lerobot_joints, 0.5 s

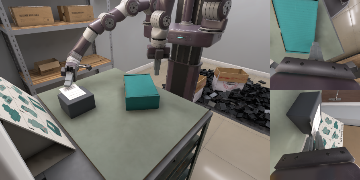R joints 21 92 11 33 -87 -62 123, 687 -222 95, 65 69 -30, 5 36 93, 10. L joints -18 49 -13 128 0 16 59, 397 80 157, 0 0 -100, -66 75 0, 0. Torso joints 854. Base. Camera 966 422 449, -66 -55 -51, -64 77 1
{"right_j1.pos": 21.3, "right_j2.pos": 92.5, "right_j3.pos": 11.1, "right_j4.pos": 33.5, "right_j5.pos": -86.6, "right_j6.pos": -62.3, "right_j7.pos": 123.4, "right_grip.pos": 11, "left_j1.pos": -17.9, "left_j2.pos": 48.8, "left_j3.pos": -13.2, "left_j4.pos": 127.8, "left_j5.pos": -0.2, "left_j6.pos": 16.4, "left_j7.pos": 59.3, "left_grip.pos": 0, "t1.pos": 854.2, "forward.pos": 0.0, "left.pos": 0.0, "turn_left.pos": 0.0}

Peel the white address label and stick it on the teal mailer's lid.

{"right_j1.pos": 21.5, "right_j2.pos": 93.4, "right_j3.pos": 10.5, "right_j4.pos": 32.7, "right_j5.pos": -86.8, "right_j6.pos": -62.6, "right_j7.pos": 123.9, "right_grip.pos": 0, "left_j1.pos": -17.8, "left_j2.pos": 48.9, "left_j3.pos": -13.2, "left_j4.pos": 127.6, "left_j5.pos": -0.1, "left_j6.pos": 16.6, "left_j7.pos": 59.3, "left_grip.pos": 0, "t1.pos": 854.0, "forward.pos": 0.0, "left.pos": 0.1, "turn_left.pos": 0.0}
